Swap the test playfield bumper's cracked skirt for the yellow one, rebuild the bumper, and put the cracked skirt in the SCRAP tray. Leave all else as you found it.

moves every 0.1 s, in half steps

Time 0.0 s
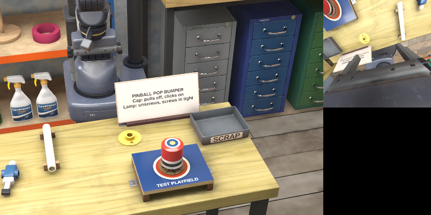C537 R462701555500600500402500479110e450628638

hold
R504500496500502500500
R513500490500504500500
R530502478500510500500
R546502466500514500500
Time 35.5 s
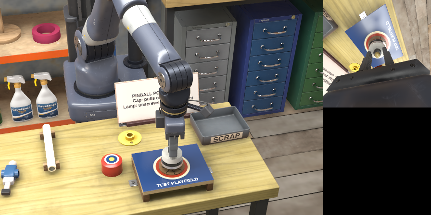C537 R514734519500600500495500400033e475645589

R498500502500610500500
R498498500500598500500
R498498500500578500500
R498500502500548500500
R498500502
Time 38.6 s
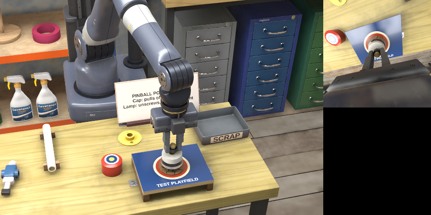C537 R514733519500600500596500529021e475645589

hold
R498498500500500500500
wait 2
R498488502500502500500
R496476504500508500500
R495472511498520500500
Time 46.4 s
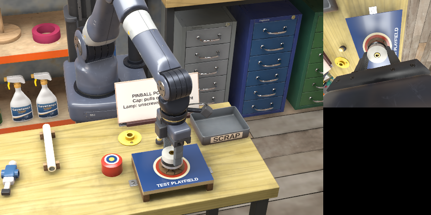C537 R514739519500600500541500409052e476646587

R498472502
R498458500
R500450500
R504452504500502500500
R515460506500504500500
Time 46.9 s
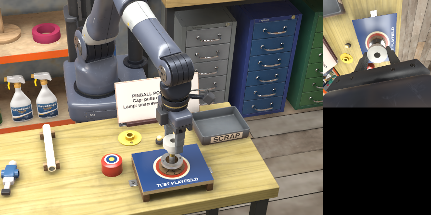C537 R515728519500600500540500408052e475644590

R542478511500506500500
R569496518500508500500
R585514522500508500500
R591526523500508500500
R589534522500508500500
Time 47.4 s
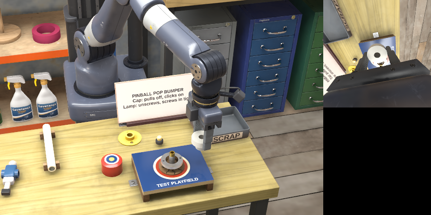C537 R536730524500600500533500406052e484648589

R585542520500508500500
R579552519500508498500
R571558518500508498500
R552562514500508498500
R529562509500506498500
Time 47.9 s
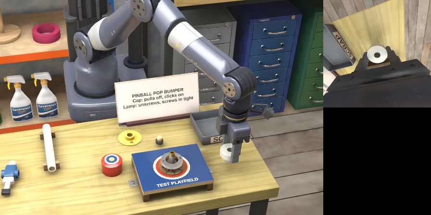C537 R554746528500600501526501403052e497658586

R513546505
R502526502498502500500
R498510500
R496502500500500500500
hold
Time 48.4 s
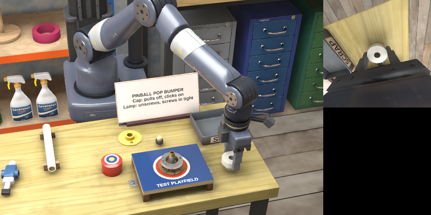C537 R555752528500600500525500403052e500661585

hold
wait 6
R498500500
R498504500
R498506502
R498506502
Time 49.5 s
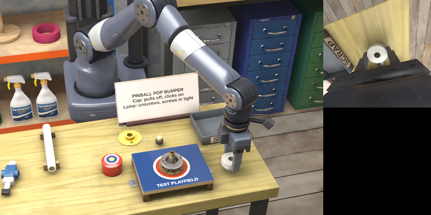C537 R555753528500600500525500403052e500662585

R498504502
R498498500
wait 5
R498498502500500500518
hold
hold
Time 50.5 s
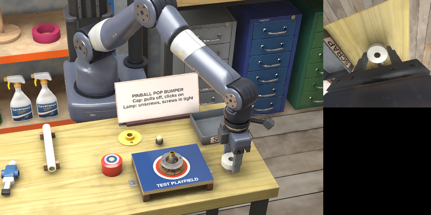C537 R555753528500600500525500403062e500662584

hold
R496494500500500500504
R496482500
R494466501
R484452498
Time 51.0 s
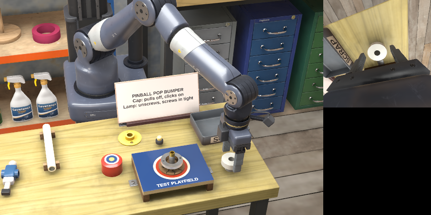C537 R555749528500600500525500403074e499660585

R465446494
R436444487
R411448482
R401454479
R397462478
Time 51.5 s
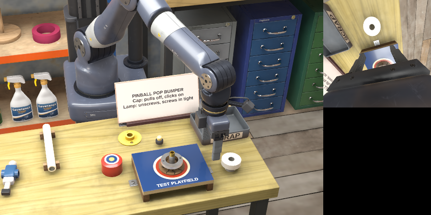C537 R537736524500600500525500403074e487650588

R395470478
R399480478
R423498483
R448518490500500500500
R475538495
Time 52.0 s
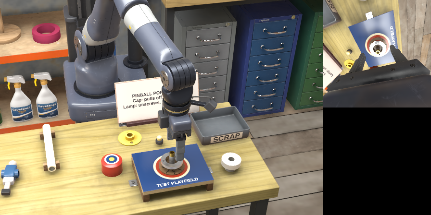C537 R514734519500600500525500403074e476645589

R492548499
R498544502
R500528502
R500514502
hold
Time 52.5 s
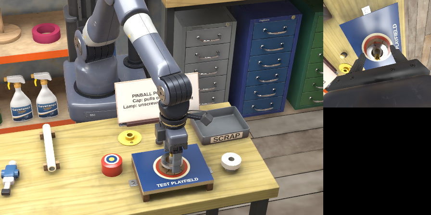C537 R513743519500600500525500403074e477647586

R498498500
R498498500500500500492
hold
R498498502500500500492
hold
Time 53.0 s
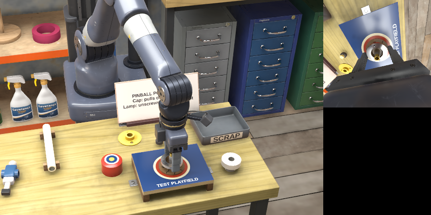C537 R513743519500600500525500403061e477647586

R498498502498500500492
hold
hold
hold
R498498500500500498492
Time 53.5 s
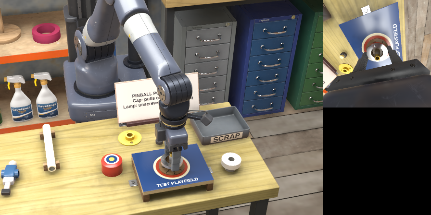C537 R513743519500600500525500403058e477647586

hold
R498498500500500500500
hold
hold
R498486502
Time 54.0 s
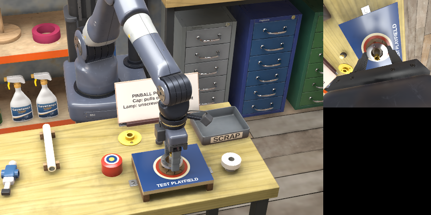C537 R513743519500600500525500403058e477647586

R498472502
R498458502
R498450502
R499446508
R502450520
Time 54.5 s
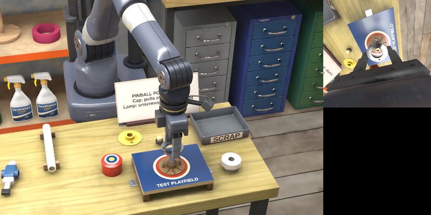C537 R514731520500600500525500403058e475644590

R505470544
R508496568
R512518581
R512536587
R512548585
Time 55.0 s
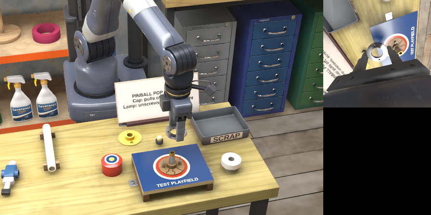C537 R517734539500600499525499403058e473638601

R512554583
R511558577
R511562573
R509560557
R505556540
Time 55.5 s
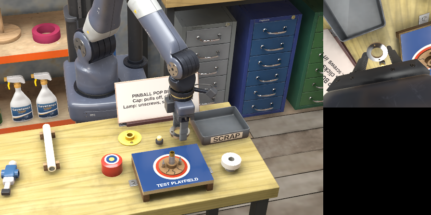C537 R520751558500600499525500403058e476636606

R501542522
R499524508
R498510500
hold
hold
R500498500
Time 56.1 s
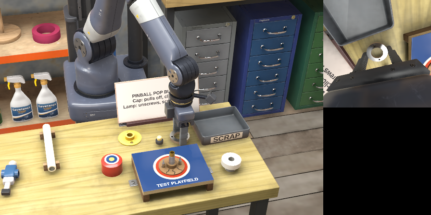C537 R520756559500600500525500403058e479638605

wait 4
R500500500
hold
hold
R498498500
hold
R498502500
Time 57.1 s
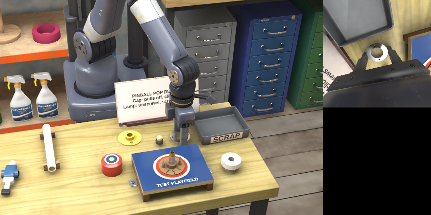C537 R520756559500600500525500403058e479638604

R498504500
R498506500
R498506500
R498498500
hold
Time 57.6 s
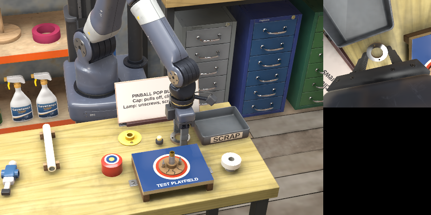C537 R520757559500600500525500403058e479638604

hold
hold
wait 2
R498498500500500500516
hold
hold
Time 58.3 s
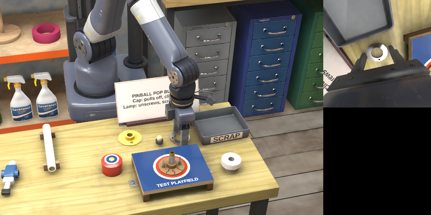C537 R520757559500600500525500403071e479638604

hold
R498496502
R498484502
R498468498
R496444482
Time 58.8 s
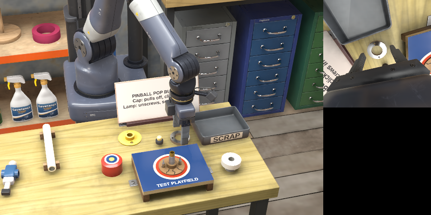C537 R520752559500600500525500403074e478637606

R492428465500500500492
R487424445
R486434429500500500492
R484442417
R484452411500500500492
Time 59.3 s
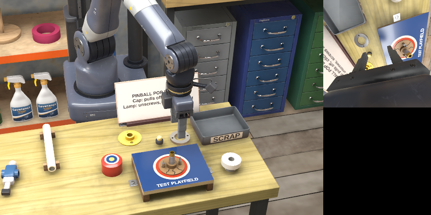C537 R517734541500600500525500403056e473637604

R483462405
R483474405500500500492
R484496419
R487516437
R492536465
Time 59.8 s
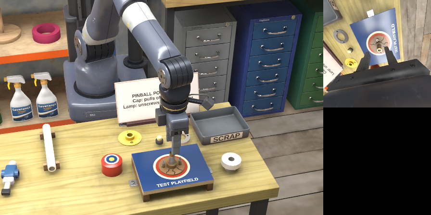C537 R514733519500600500525500403044e475644590

R497548488
R500552500
R498550502
R498538502
R498524502
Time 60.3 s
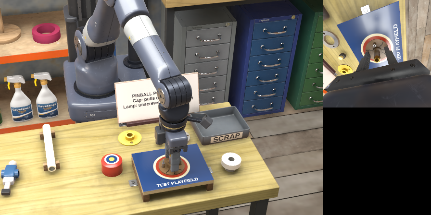C537 R513745518500600500525500403044e477648585

R500510500
hold
R498498502
R498498502500500500492
hold
hold
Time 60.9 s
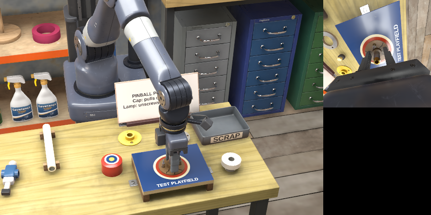C537 R514746518500600500525500403036e477648585

R498498502500500500492
hold
R498498502500500500492
hold
hold
R498500500
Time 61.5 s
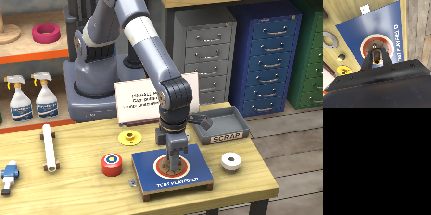C537 R514746518500600500525500403027e477648585

hold
hold
R498486500
R498470502
R498454502
R498446502
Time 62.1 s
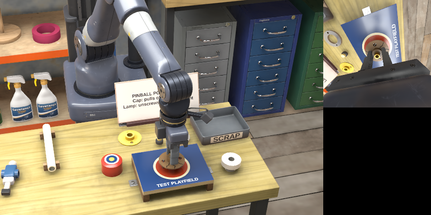C537 R514739518500600500525500403027e477647587

R498444502500498500500
R500444504500494500500
R512454519500482500500
R525466537500470500500
R537478554500464500500
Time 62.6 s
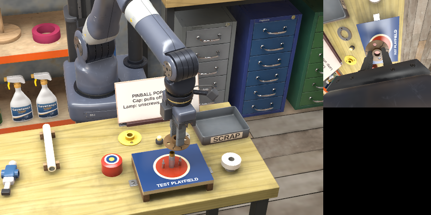C537 R517728524500600500540500409027e476643592

R544490563500464498500
R549498571500464498500
R551504575500464500500
R553510576500464500500
R554514578502464500500
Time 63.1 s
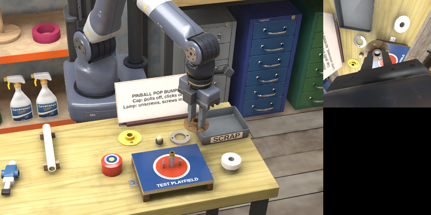C537 R532729544500600499569500428027e479639602

R553516576502464500500
R551520575500464500500
R551524573500464498500
R548528567502464498500
R541534560502464500500
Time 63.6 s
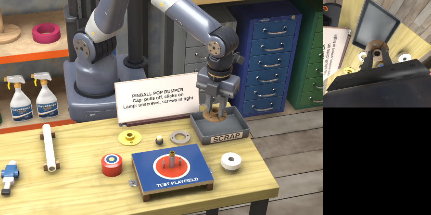C537 R546736563500600500589500455027e484639609

R534538550500466500500
R522544534500472498500
R510550517500480498500
R501554506
R498552500500498500500
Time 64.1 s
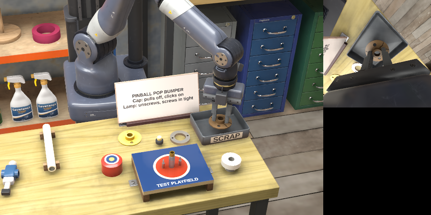C537 R550749569500600500596500473027e491642609

R498540498
R498526500
R498512500
hold
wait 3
R498500500
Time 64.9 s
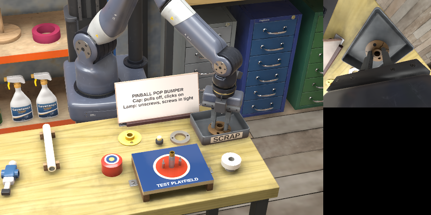C537 R550754569500600500596500473027e494644607

R498502500
R498506500
R498506500
R498506502
R498498500
hold
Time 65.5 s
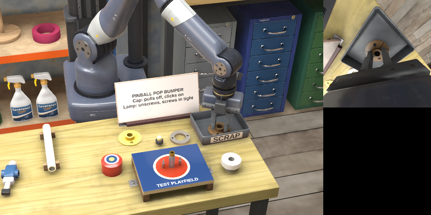C537 R550755569500600500596500473027e494644606

hold
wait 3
R498498502500500500516
hold
hold
hold
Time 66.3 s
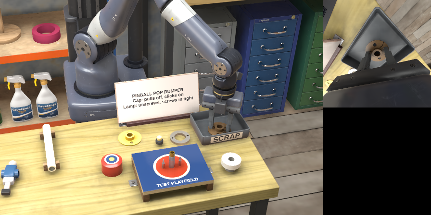C537 R550755569500600500596500473043e494644606

R498496500
R498484500
R498468500
R498454500
R498448500500502500503
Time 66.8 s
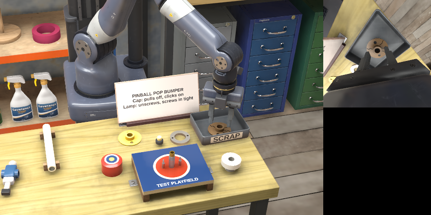C537 R550749569500600500596500473043e492642608

R494452501500514500500
R490464499500526500500
R486470498500534500500
R478474499500536500500
R471476497500538500500
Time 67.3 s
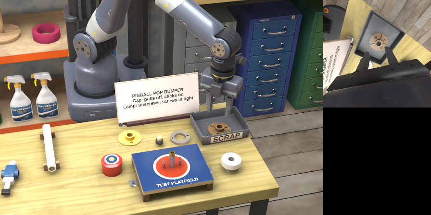C537 R548739569500600500587500451046e486639611

R467478496500538500500
R465482494500536500500
R463484494500536500500
R459486495500536500500
R457486495500536500500
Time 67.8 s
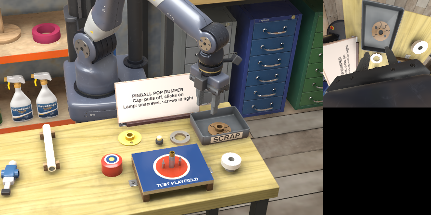C537 R538735567500600500565500424046e479635613

R455488495500536500500
R455490493500536500500
R453492493500536500500
R453492493500536500500
R453494493500536500500
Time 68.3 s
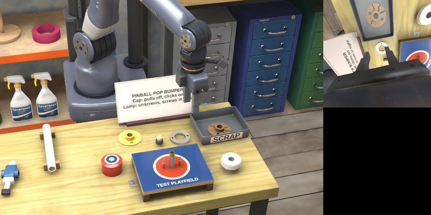C537 R526732565501600500535500406046e471632616

R453496491500536502500
R453498493500536502500
R453500493500536500500
R453500493500536500500
R453500491500538500500
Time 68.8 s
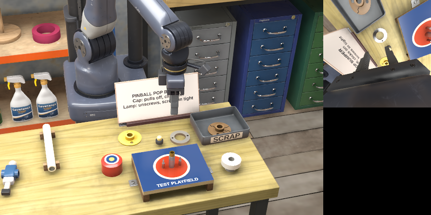C537 R514732563500600500501500400046e465630619

R453504493500536500500
R455504493500536500500
R455506493500536500500
R455508493500536500500
R455510493500536502500
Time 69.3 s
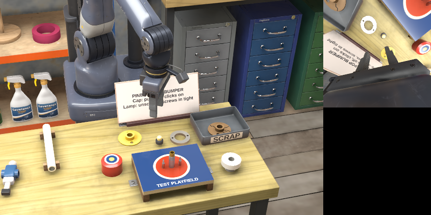C537 R501734561501600500466500406046e460630621

R457510493500536502500
R459512495500536500500
R461516495500536500500
R463518494500538500500
R465520494500536500500
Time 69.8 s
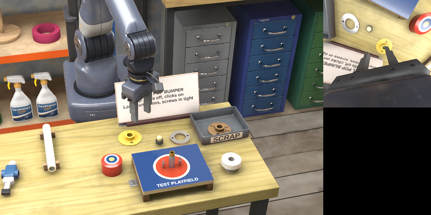C537 R490738559501600500436501423046e458629621

R469524496500536500500
R473528495500536502500
R479528496500536502500
R484530498500534500500
R490526499498528500500
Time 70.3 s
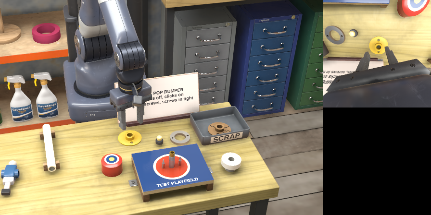C537 R484745558500600501414500449046e459630616

R496520500498522500500
hold
hold
R498502500
R498510500
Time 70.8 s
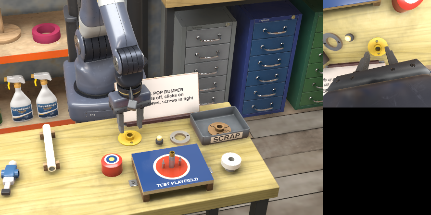C537 R484748558500600500409500458046e459631615

R498520500
R496528502
R496532502
R498526500
R498518500
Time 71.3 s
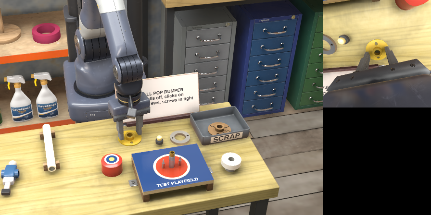C537 R483755558500600500409500458046e461632610

R498508500
hold
hold
R500500502500500500492
hold
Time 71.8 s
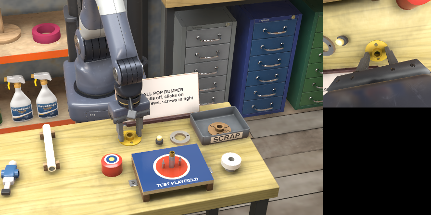C537 R483756558500600500409500458045e462632609

hold
R498498500500500500492
hold
R498498500500500500492
hold
